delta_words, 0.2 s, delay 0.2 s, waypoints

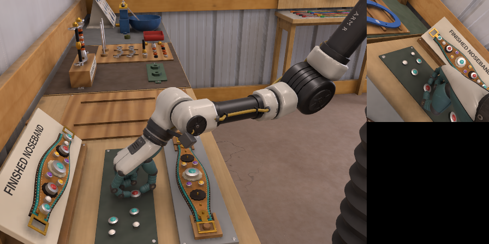R -112 500 612, -3 100 -2, -90 -3 -43, 10, tips 17 29 107, 18 64 108, 6 44 69, -10 40 61, -21 40 55. Base. Camera 498, 0 46 89, 100 0 0

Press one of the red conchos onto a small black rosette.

R down 1 tipaway 0 close 10t501507497i502491496m500500497r500501498l500501498 B500500500
